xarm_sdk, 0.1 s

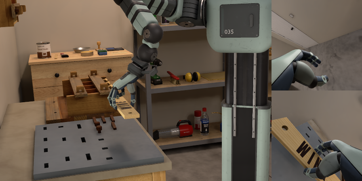R 456 -346 170, 0 0 -100, 58 -81 1, 45, tips 13 10 105, 20 68 105, 5 69 105, -9 36 48. L 473 347 269, 0 0 -100, -98 19 0, 35, tips 13 -16 104, 20 -63 105, 5 -63 105, -8 -34 55. Base. Camera 1684 223 540, -90 -38 -23, -38 92 -5
right.set_servo_cartesian([456.2, -346.2, 170.2, 179.7, 0.0, 35.4])
right.set_gripper_position(479)
right.move_thumb(12.8, 10.4, 104.7)
right.move_index(20.2, 68.1, 105.4)
right.move_middle(5.3, 68.6, 105.2)
right.move_ring(-8.9, 35.6, 48.2)
left.set_servo_cartesian([473.1, 347.0, 269.0, -179.8, 0.2, -100.7])
left.set_gripper_position(364)
left.move_thumb(12.7, -15.8, 104.1)
left.move_index(19.8, -62.6, 105.3)
left.move_middle(5.2, -63.3, 105.4)
left.move_ring(-8.2, -33.9, 55.0)
base.move(0.0, 0.0, 0.0)

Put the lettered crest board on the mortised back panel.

right.set_servo_cartesian([454.9, -346.1, 197.4, 179.8, 0.2, 35.4])
right.set_gripper_position(321)
right.move_thumb(13.7, 26.2, 102.2)
right.move_index(19.7, 59.8, 104.4)
right.move_middle(5.2, 62.2, 103.8)
right.move_ring(-8.8, 35.9, 47.9)
left.set_servo_cartesian([473.1, 347.3, 269.1, -179.8, 0.2, -100.7])
left.set_gripper_position(363)
left.move_thumb(12.9, -15.8, 104.1)
left.move_index(19.8, -62.2, 105.3)
left.move_middle(5.2, -62.7, 105.4)
left.move_ring(-8.3, -33.9, 55.1)
base.move(-0.1, 0.1, 0.0)
